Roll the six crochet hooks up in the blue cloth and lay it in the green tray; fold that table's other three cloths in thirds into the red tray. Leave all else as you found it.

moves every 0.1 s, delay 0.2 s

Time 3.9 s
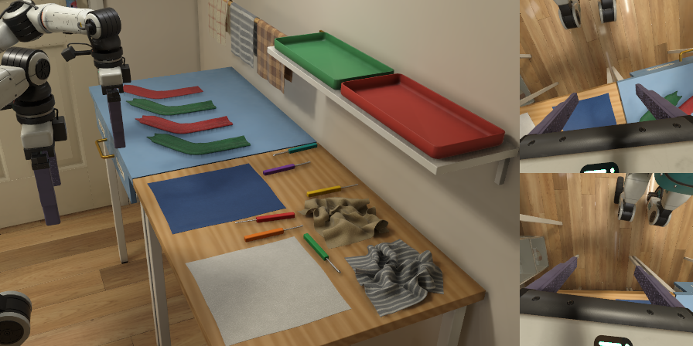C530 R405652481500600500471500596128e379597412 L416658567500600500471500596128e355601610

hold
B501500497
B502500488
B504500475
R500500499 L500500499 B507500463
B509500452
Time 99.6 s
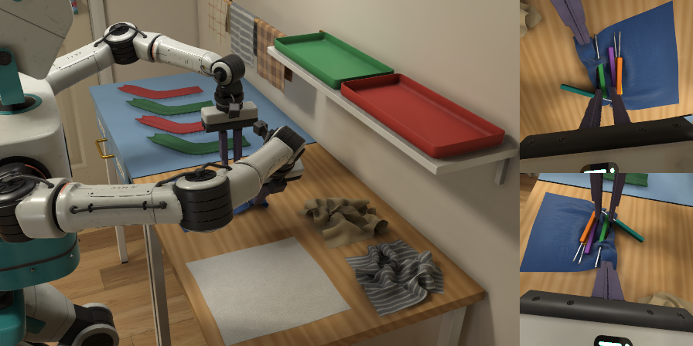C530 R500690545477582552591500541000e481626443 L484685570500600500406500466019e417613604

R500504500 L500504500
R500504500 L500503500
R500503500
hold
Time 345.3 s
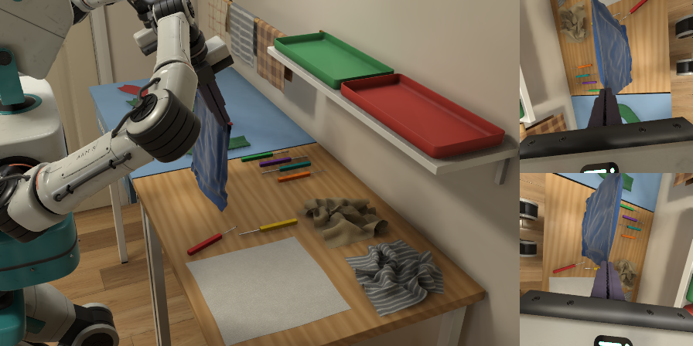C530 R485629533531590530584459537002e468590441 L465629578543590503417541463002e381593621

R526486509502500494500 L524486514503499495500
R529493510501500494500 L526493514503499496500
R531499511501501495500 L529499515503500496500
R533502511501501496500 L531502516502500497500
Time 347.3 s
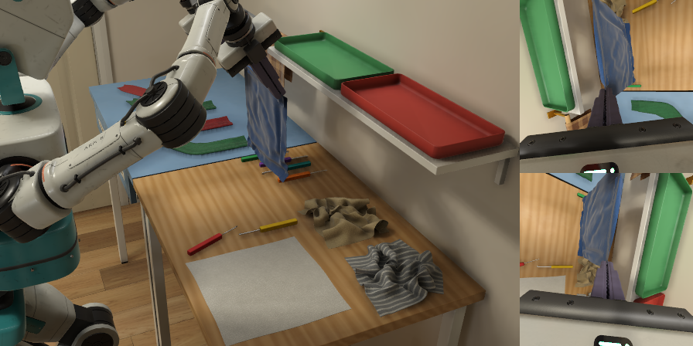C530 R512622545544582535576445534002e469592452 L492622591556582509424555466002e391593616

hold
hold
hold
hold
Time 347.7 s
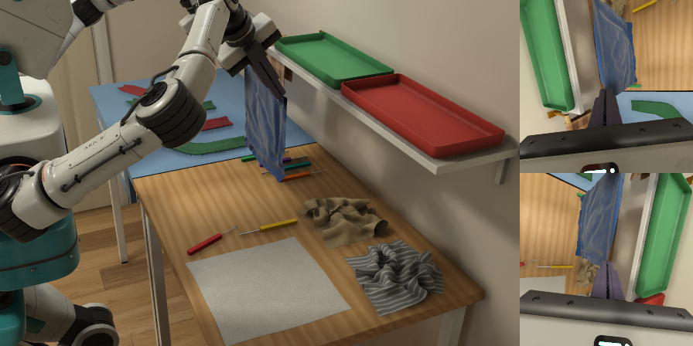C530 R512622545544582535576445534002e469592452 L492622591556582509424555466002e391593616

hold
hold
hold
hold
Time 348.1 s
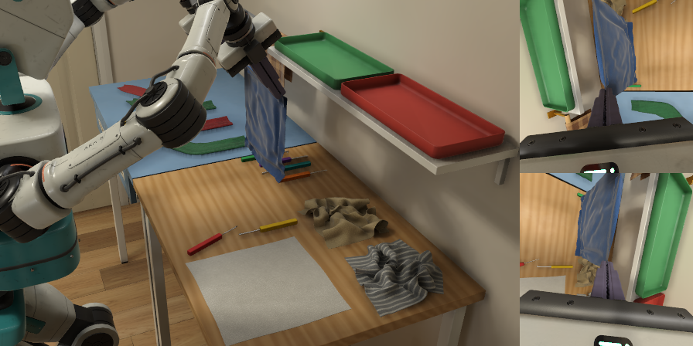C530 R512622545544582535576445534002e469592452 L492622591556582509424555466002e391593616

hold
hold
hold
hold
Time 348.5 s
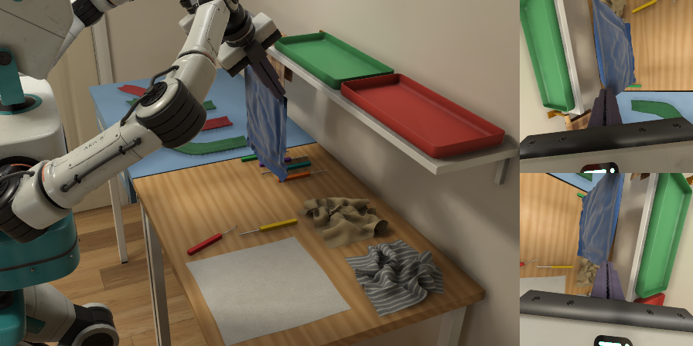C530 R512622545544582535576445534002e469592452 L492622591556582509424555466002e391593616

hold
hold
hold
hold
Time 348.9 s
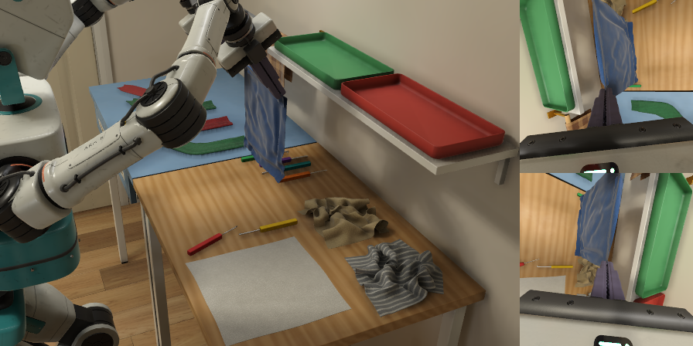C530 R512622545544582535576445534002e469592452 L492622591556582509424555466002e391593616

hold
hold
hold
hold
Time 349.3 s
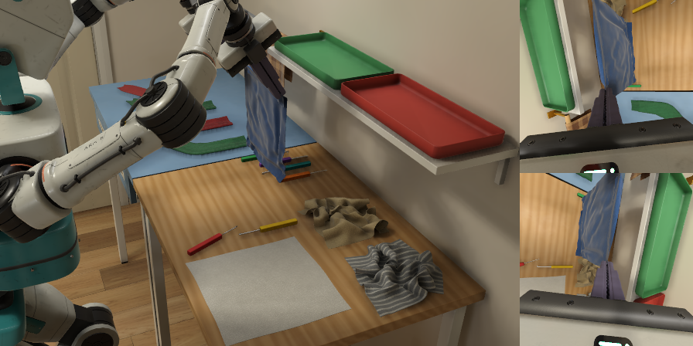C530 R512622545544582535576445534002e469592452 L492622591556582509424555466002e391593616

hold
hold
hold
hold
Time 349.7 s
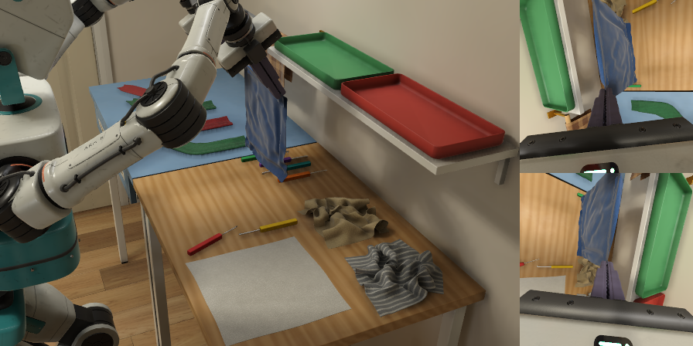C530 R512622545544582535576445534002e469592452 L492622591556582509424555466002e391593616

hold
R502507498 L499508503
R502514498499501501500 L499515503501500501500
R501520497 L499520502
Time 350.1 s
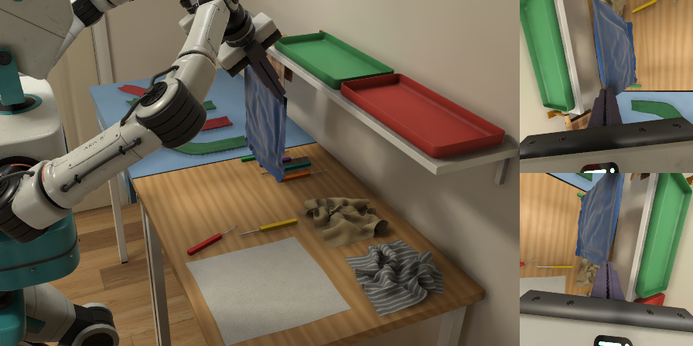C530 R512622545544582535576445534002e470592452 L492622591556582509424555466002e391593616

R501523497 L499523502501499502500
R500524497499501501500 L498525502
R499525497498502502500 L497525502500500502500
R496524496498502503500e502504498 L494524500500500504500
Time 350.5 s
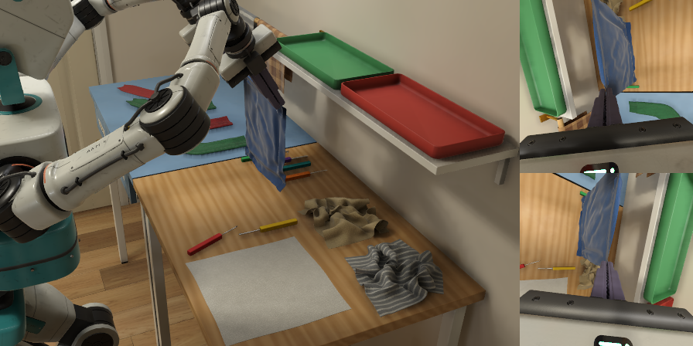C530 R512630545543583535577446534002e472595450 L492630591555583509423554466002e391596618

R492524494497502504500 L490524498500500505500
R488524491497502505500 L486525496499501506500
R485525491497502506500 L483526496499501507500
R483525490497502507500 L481525495499500507500
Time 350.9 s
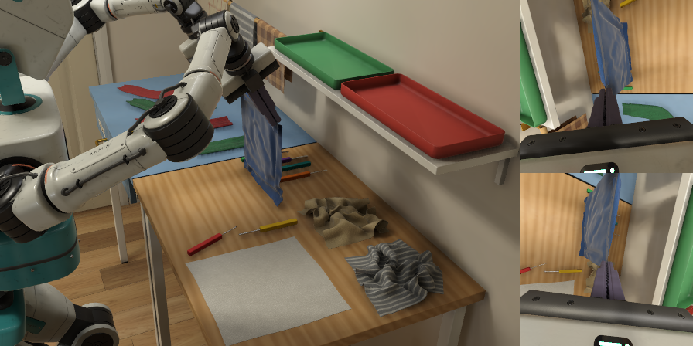C530 R509640544539586532580451534002e473598449 L489640589551586508420550466002e391600621

R482526489497503507500 L479525494499500506500
R480525489497503506500 L478526493499501506500
R479525489497502506500 L478526493499501507500e496504505
R479526489497502506500 L477525493499501507500e496503504
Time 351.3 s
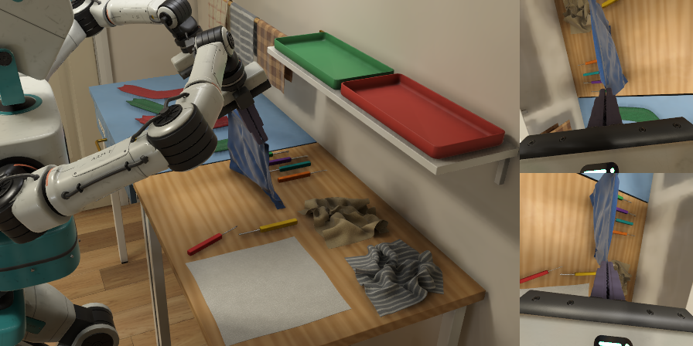C530 R501650540532590528585460533002e474600447 L480651586543590505416542466002e389603623

R480526488497502506500 L477525493499501507500
R480525489496502506500 L478525493499501507500
R480524489496503507500 L479524493499501507500
R481524489496504507500 L479524494500502507500
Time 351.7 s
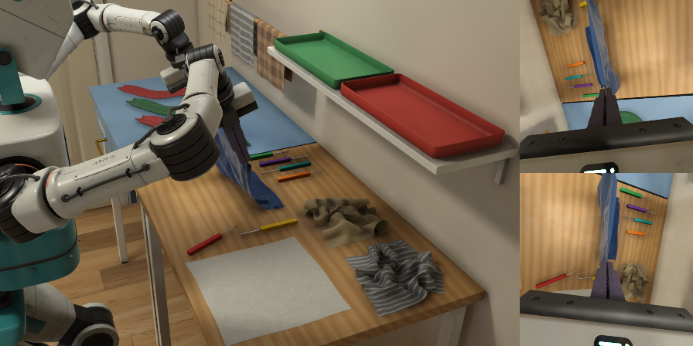C530 R491661536525594525589468533002e475603444 L471661582535594502412533467002e387605625

R482523490496504506500 L479524494500503507500
R481523490496504506500 L479523494500503507500
R481523489496505506500e501503501 L479523493500504507500
R481523489496505506500 L479523493501504507500
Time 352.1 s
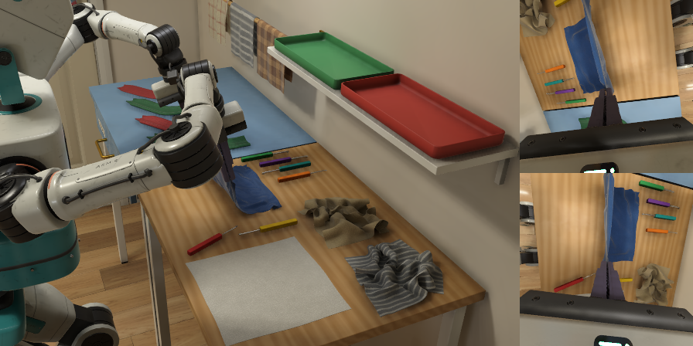C530 R483670533517597520593478530002e477606444 L462670578526596499408525470002e387608627

R481522490496505506500 L479523494501504507500
R482522490496505506500 L480522494500504507500e502505501
R482522490496505505500 L480521494500503507500e503503500
R483520490496505505500 L481520494500503507500
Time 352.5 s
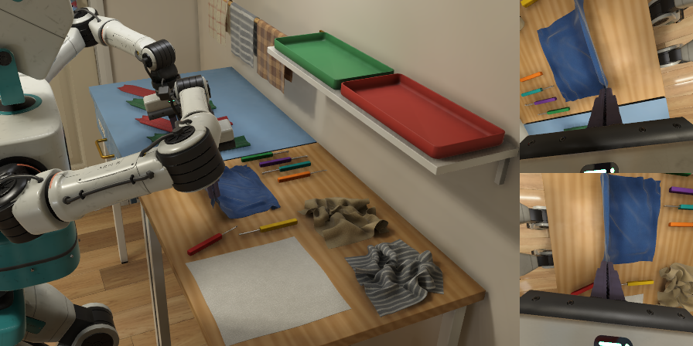C530 R474679529510599514596487524002e477608445 L454680575517598498404516476002e387610627

R484519491495504506500 L483519495501504507500
R487518492495503505500 L486518496501504506500
R489516493496503502500 L487516497502503504500
R490514493496503501500 L488514497502502504500
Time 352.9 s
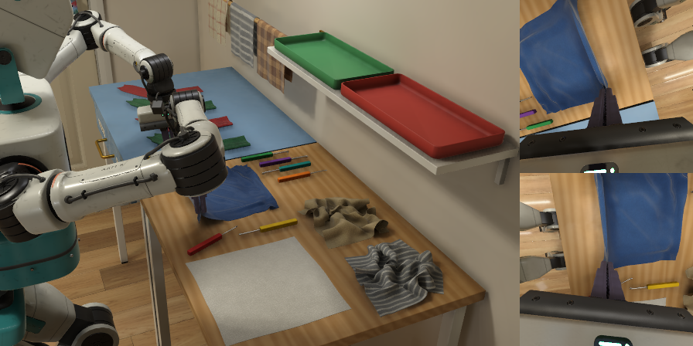C530 R467687526502600509598496518002e479611447 L447687572508600497402508481002e389612627

R491513493496503501500 L490513497502502504500
R492512494496503502500 L490512498502502504500
R493510494496503502510 L490510498502502503506
R494506495497502501507 L491507499
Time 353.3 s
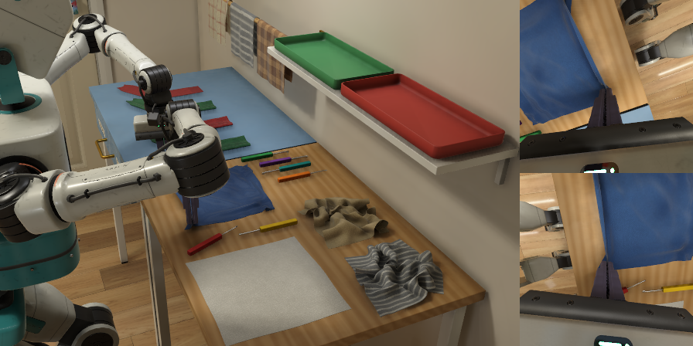C530 R463692524501600505599499515002e479612449 L443693570504600498401503484002e391614627

R494504495498500500513 L493504499501501502512
R495503495 L493504499
R495502497499500500510 L494503498500501501507
R495502498 L494503498
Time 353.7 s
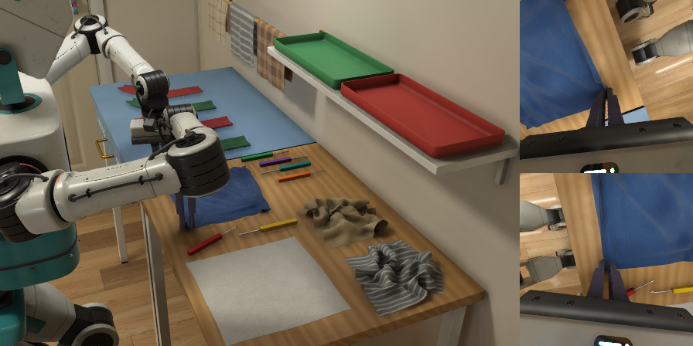C530 R460694522500600502599500513012e479613449 L440694569502600499401501486014e392614626

R495502498499500500509 L494504498500500501507
R495502498 L495504497
R496502498500500501507 L495504498500500501508
R496502499 L495504498
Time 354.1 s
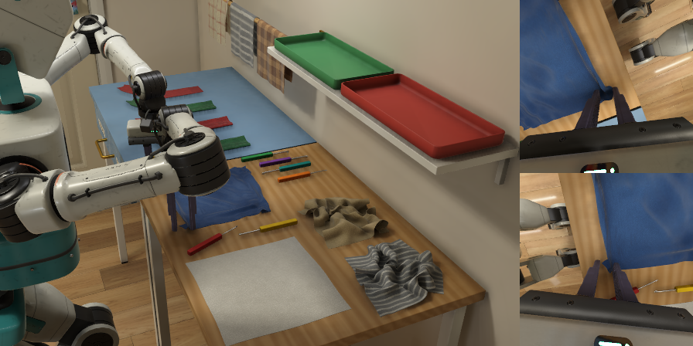C530 R459694521500600501599499513029e479612450 L438694568501600499401501486028e391614627

R497502499 L496504498
hold
hold
hold
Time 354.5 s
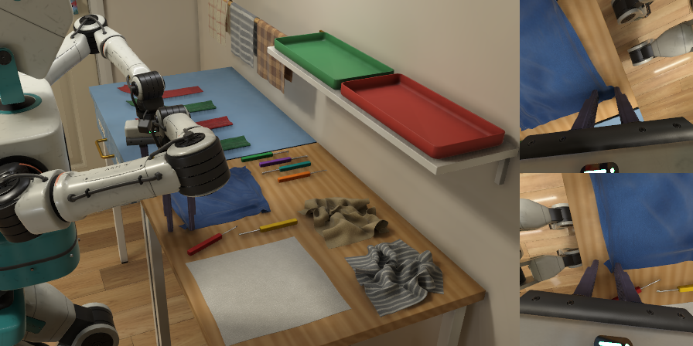C530 R458694521500600502599500513036e479612449 L437694568501600499401501486036e391614627

R500496499500501501500 L497498500499500500500
R500490498500502501500 L497491500499499500500
R501485499501502501500 L499485501498498500500
R502484499501503501500 L500484502498497500500e492492501
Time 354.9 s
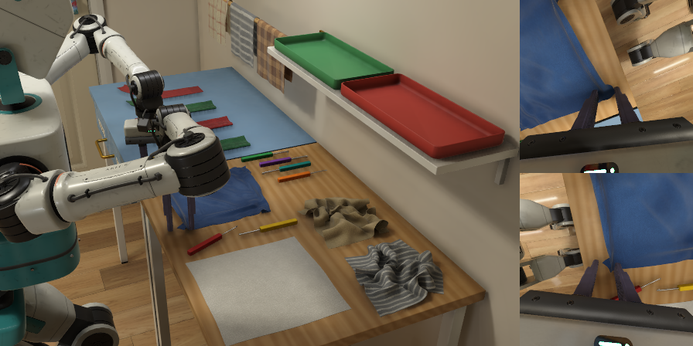C530 R458692521499600502599501512036e479612448 L437692568501600499401501485036e390613627

R506487498500507501500 L503487504498492499500
R510490497500510500500 L507491506498486499500
R513492497499511500500e497492495 L510492508498484499500
R516493496499512500497 L512492509499484499497
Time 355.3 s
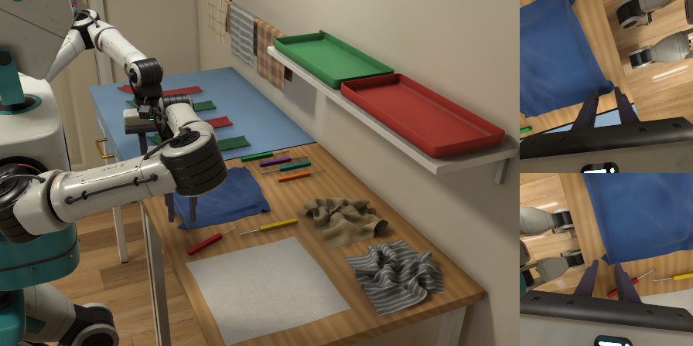C530 R460686520499600503600501502036e478609445 L438686570503600496404501472036e386611628

R517494496499512500500 L513493511499483499500
R518494495499512500500 L515493512498483499500
R520494495499512500500 L516493512498483499500
R521495496499512499500 L517493513499484499500
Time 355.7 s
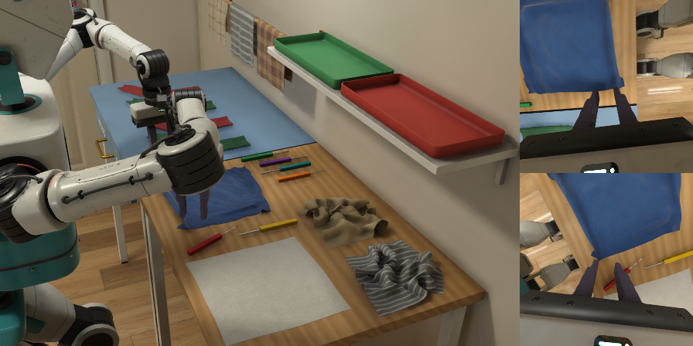C530 R468683518499600501599502484036e477608443 L444683574505600494414501449033e385611629

R521495496499512499500 L518494513499484499500
R521495496500512500500 L518494513498483499500
R520495497500511500500 L518495513498483499497e501496498
R520496498499512500497 L519496513499484499500
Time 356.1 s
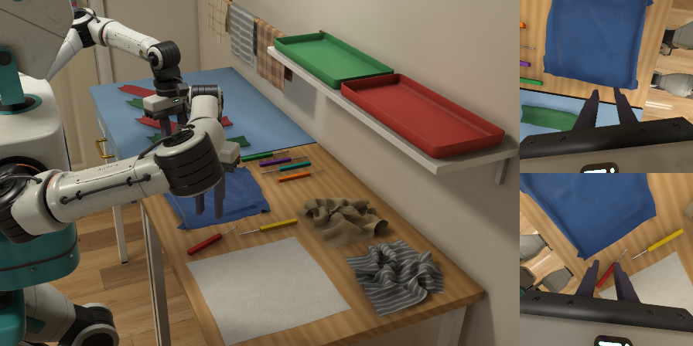C530 R477681516499600501594501465033e477607441 L452680580508599493430501428033e385610628

R520497499499512499500 L519496512499484498500
R519498499499512499500 L518497511499483498500
R517499501499511499500 L519499510499483498500
R517501503500511500500 L522502510500484498500
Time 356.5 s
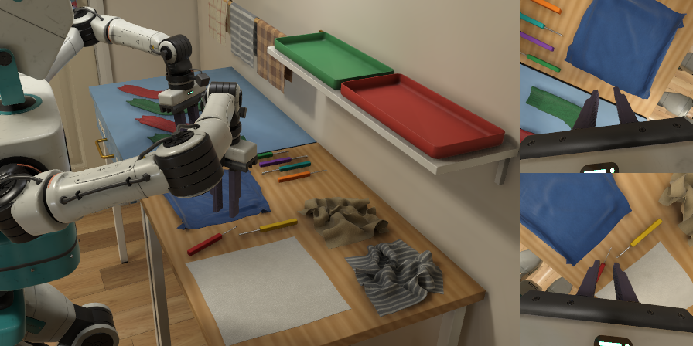C530 R486679516499600500586500449030e477607441 L460678586512599494451500413030e387609627

R518502504500511500500 L523503511500484498500
R518503504500511500500 L524503512500483497500
R518503505500511499500 L525504512500483497500
R519504505500511499500 L526504512500484498500
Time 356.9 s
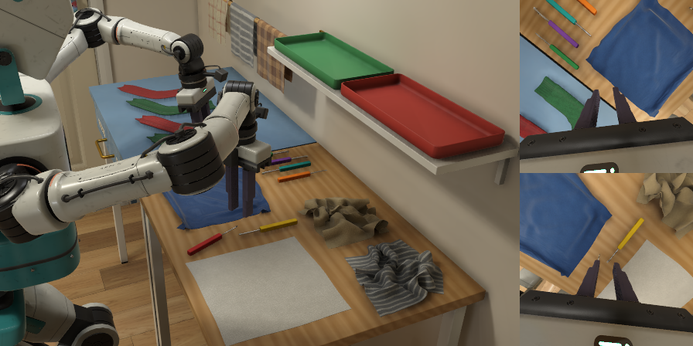C530 R493680517499600499576500435030e477608445 L470679591516599496475501403030e391610625

R519504504500511500500 L526505512501484498500e515498490
R518504505500511500500 L525505511501483497500
R517503505500511499500 L524503511500483497500
R516503504500511499500 L522504511500484498500
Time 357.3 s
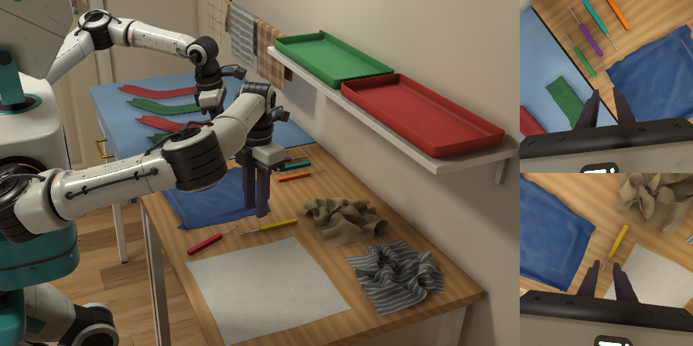C530 R502682520499600499563500423030e478610449 L481681596519598502501501400030e398610621

R515503504500511499500 L521504509500484497500
R513503503500511500500 L519503508500483497500
R511502503501511500500 L516503508500483498500
R509502502501511499500 L512503506501485498500
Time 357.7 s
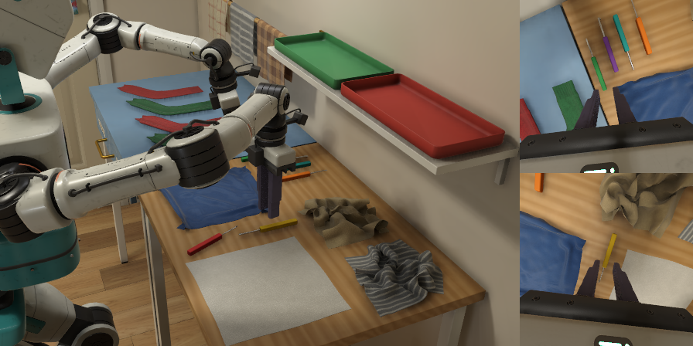C530 R508683521499600499549500413030e479611453 L490683601521598506526500404030e404611617

R505501501500507499500 L507501503501491498500
L502500501
R500500501
hold
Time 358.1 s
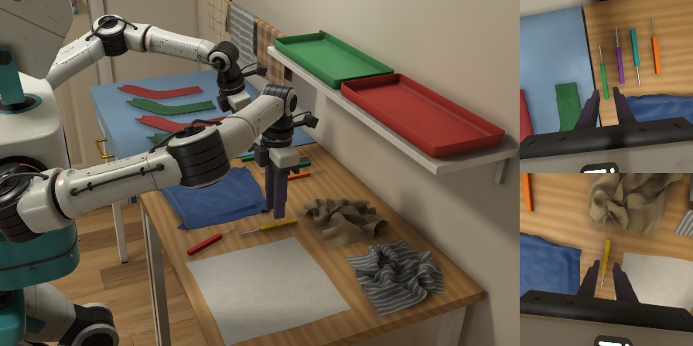C530 R511683522500600500539500408030e479612454 L494684603522597510540500408030e407611615

R500500500500500500497 L500500500500500500497
R501503501 L502502501501500498500
R502506501 L503505502502501495500
R502509502 L504507503502501494500
R502510502 L505508503502500494500
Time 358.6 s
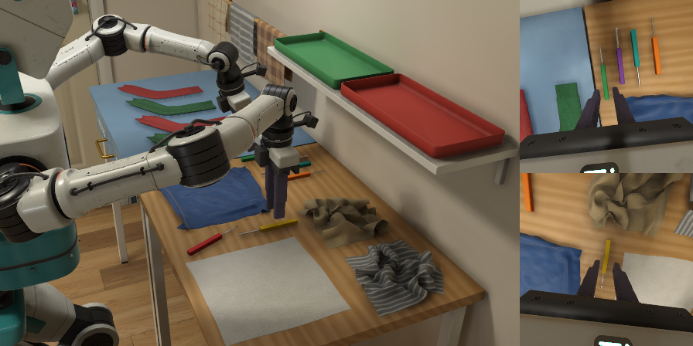C530 R511684522500600500540500408030e479612455 L494684603524596511540501408027e405611616

R502510502500499500500 L505510503502500495500
R502510501e500502502 L505510503502501495500
R501511501e500502501 L504509502
R501510501e500503500 L503509501500500499500
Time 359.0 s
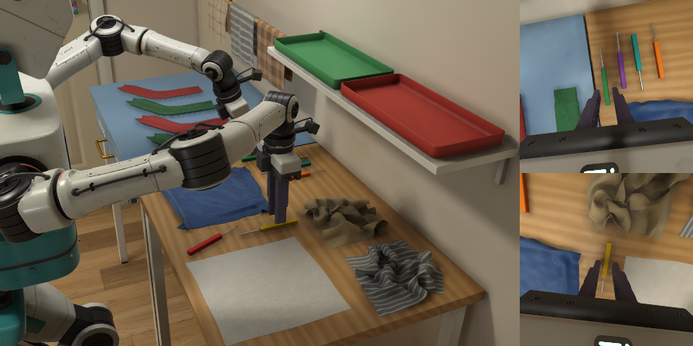C530 R512689523500600500540500408027e479614456 L496688604532594514539500408027e404613618

R501510500 L503509501
R500508500 L502508501
R500504501 L501504501e501499499
R500501500 L500501500e500497499
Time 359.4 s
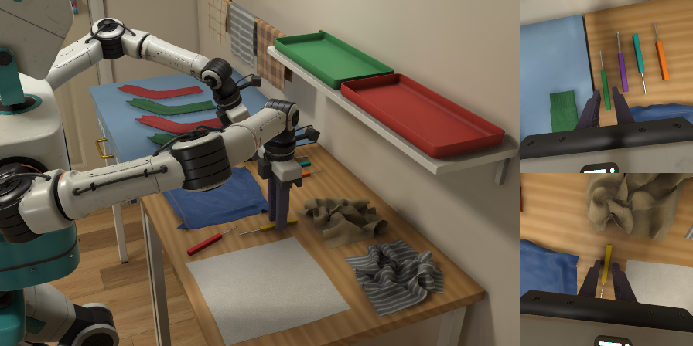C530 R512693523500600500540500409027e480616457 L498692605534593514539500408027e405615618

hold
R500500500500500500480 L500500500500500500480
R500500500
hold
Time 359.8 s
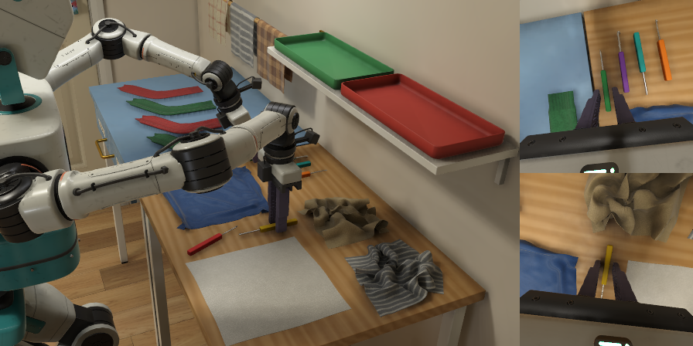C530 R512694523500600500540500409027e480616457 L498693605534593514539500408027e405614617

hold
hold
hold
hold
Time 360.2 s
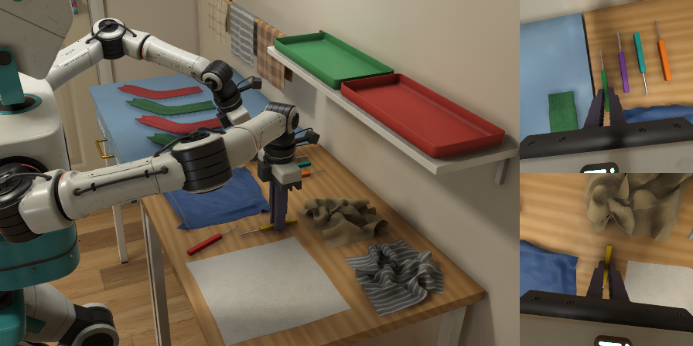C530 R512694523500600500540500409010e480616457 L498693605534593514539500408010e405614617

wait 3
R499494500 L498495499
R498488499 L495489497
R497485498 L493486496
R496487498500499500500 L493487495500501500500
R496490498500493500500 L493491492500507500500
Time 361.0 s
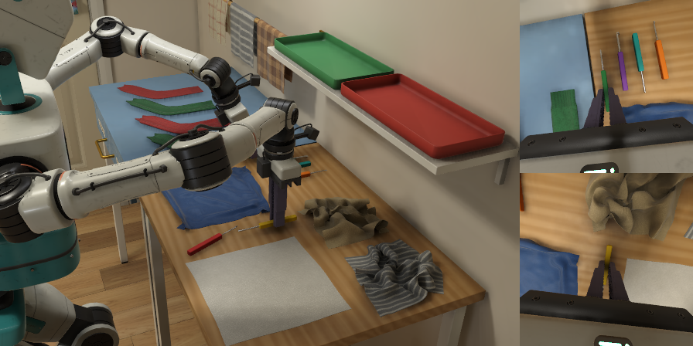C530 R511690523500600500540500409010e479614456 L496689604535593515539500408010e403612618

R495494498500487500500 L492495490500514500500
R495496498500484500500 L492497488500516500500
R495497498500483500500 L492497486500516500500
R495497497500483500500 L492497484500517500500
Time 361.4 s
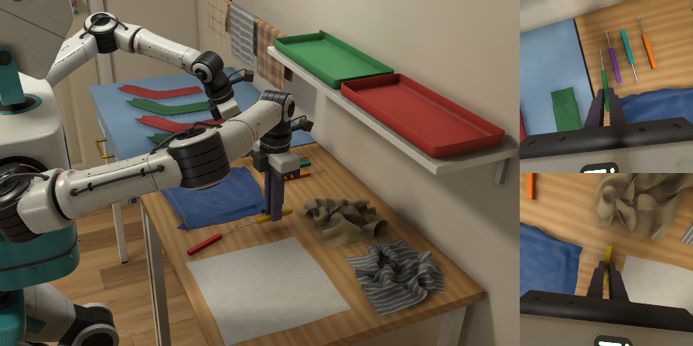C530 R509686522500600500555500417010e479612454 L493686600537593509523500403010e399611621

R494497497500483500500 L492497483499517500500
R494497497500483500500 L492498482499516501500
R494498497500483500500 L492498482500516501500
R494498497500484500500 L492499483500517500500
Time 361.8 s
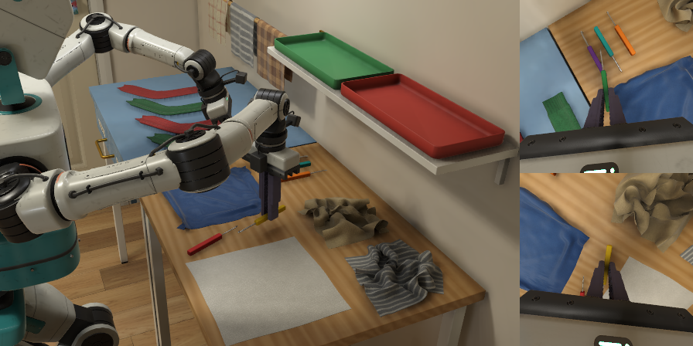C530 R507685521500600500575500434010e479612451 L489685592537593499497500400010e396612623

R493498497500484500500 L492499483500517500500
R493498497500483500500 L492499483499516500500e497500502
R493499497500483500500 L492499484499516500500
R492499498500483501500 L492500485500517500500
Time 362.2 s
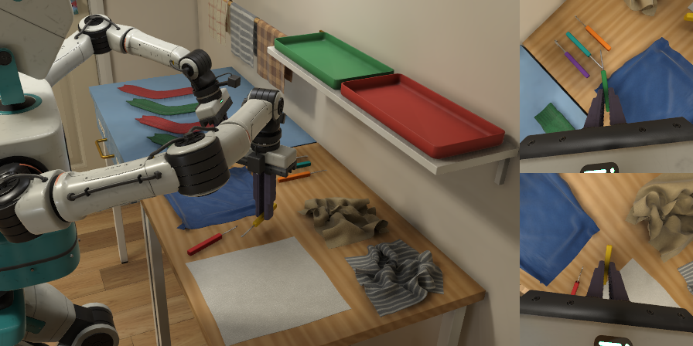C530 R504684519501600500590500456010e479612448 L486684584536593489472500404010e394613624

R490500499500483501500 L492502485500517500500
R488500499500484500500 L492503485500516500500
R488500499500484500500 L491502485500516500500
R487500499500483500500e499497496 L491503485500517500500
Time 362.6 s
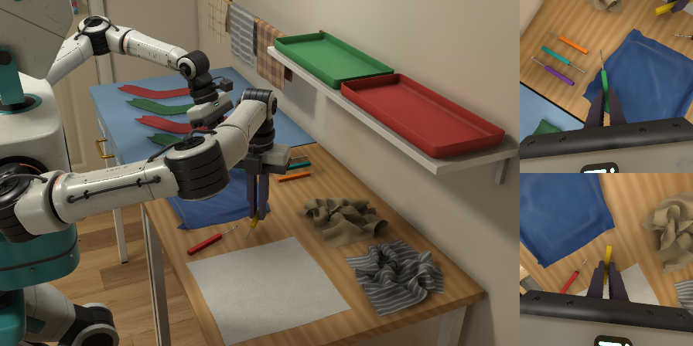C530 R500684519500600500598500480010e479613446 L482685578532593480448500414010e394615625

R487501499500483500500 L491504485500517500500
R487500499500484500500 L492503486500517500500
R487500500500484501500 L492504486500517501500
R488500500500483501500 L493504488500517500500
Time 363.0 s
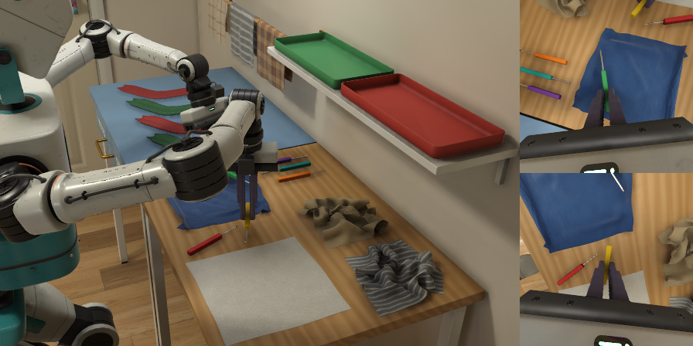C530 R494684518500600500600499506010e479612444 L478686571526593473428500431010e395618625

R489500500500483500500 L494504489499517500500
R491500500500483500500 L494504490500516500500
R494500500500485500500 L496504492500515500500
R497500500500491500500 L498505495500510500500
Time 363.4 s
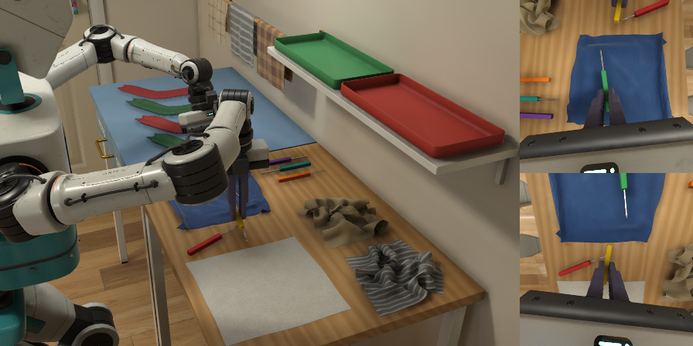C530 R489684518500600500595500532010e479613443 L476688566518593467412500452010e398621624

R499500500 L499506498
L500507499
L500507500
L500505500
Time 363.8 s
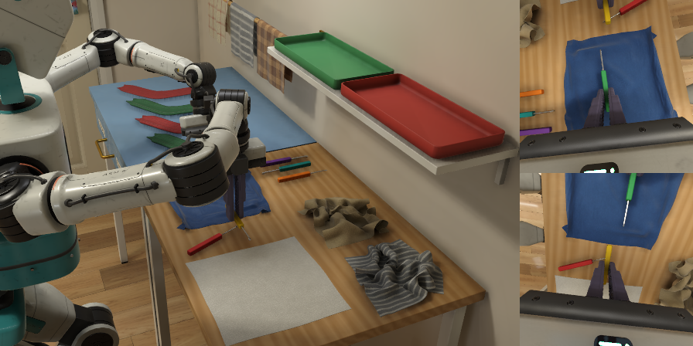C530 R488684518500600500592500540010e479613443 L475691564515593465408500460010e399623624

L500504500500500500510
L500503500500500500507
hold
hold
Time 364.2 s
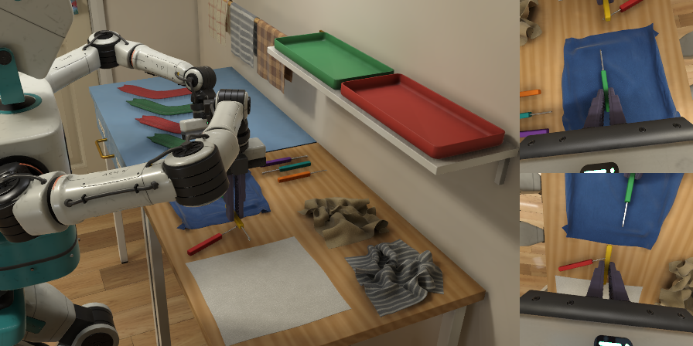C530 R488684518500600500592500540010e479613443 L475692564515593465408500460018e399624624

L500499501
L499495502
L498490504
L498487505
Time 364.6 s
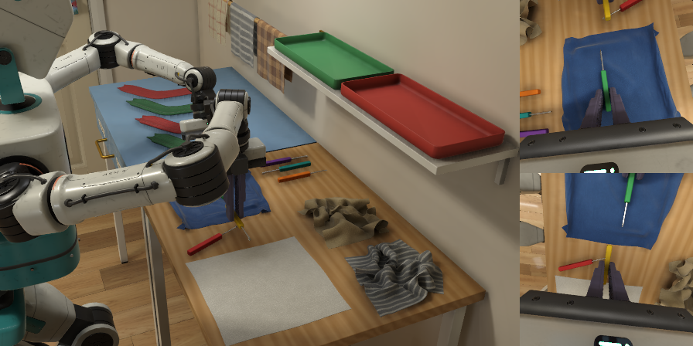C530 R488684518500600500592500540010e479613443 L475692565515593465408500460017e399623624

L498485506
L498486505e495490501
L498489504e497492500
L499494502
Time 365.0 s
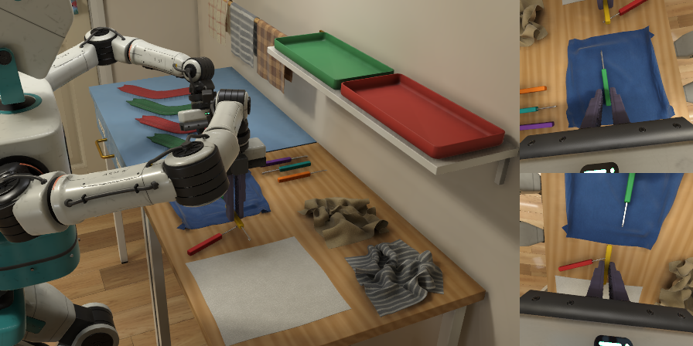C530 R488684518500600500592500540010e479613443 L474686567515593465408500460017e397620625

hold
hold
R498500503 L501498507500495500506
R496500507 L502496515499490499511
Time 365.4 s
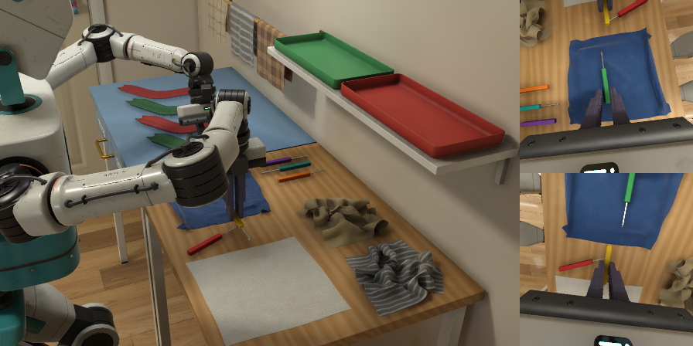C530 R488684518500600500592500540010e479613443 L474684568515593465408500460017e396619625

R495501511 L502495521498488499500
R494501513 L503495523498489499511
R494501513e500496513 L504494525498489499500
R493501515 L504494527498489499506
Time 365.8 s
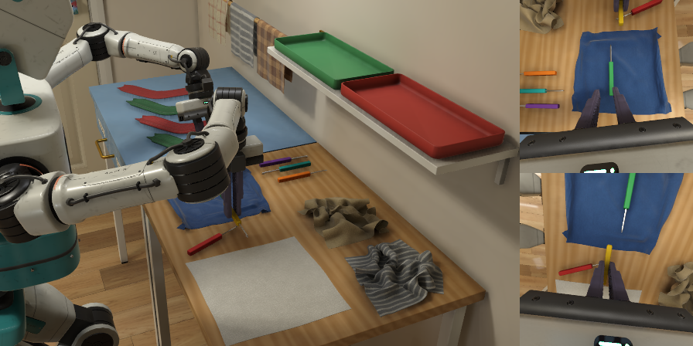C530 R486684522500600500592500540010e479613447 L474682576522592466416500445034e391619628

R492501520 L504495526499489499500
R489502525 L506496524499488499506
R487503529 L509497520499487498500
R486503532 L510498517499485498506
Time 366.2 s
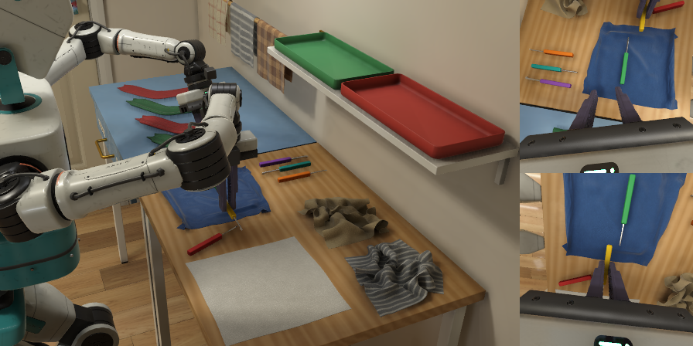C530 R482685531500600500592500540010e479612456 L476680587529590469427500431046e385619631

R486503534 L512499515499484498500
R486503534 L513499516499484498506
R487503532 L514500516499484498500
R487504530 L513500515500485498506
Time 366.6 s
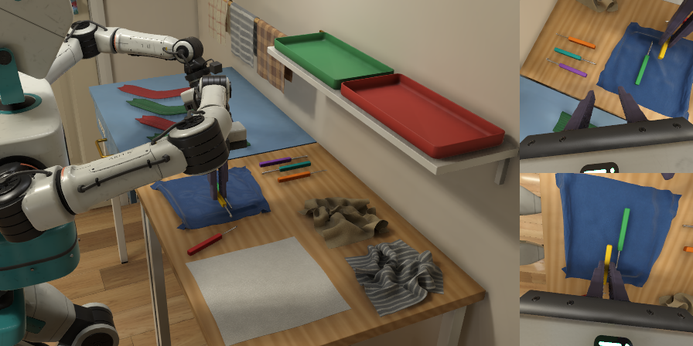C530 R476686545500600500592500540010e476613471 L482679595539589475445500416058e383619632

R489504526 L512499513500485498500
R491504521 L512499512499484498506e501494498
R495505513 L510500510499484498500e502492497
R498507506 L508499508500486499500
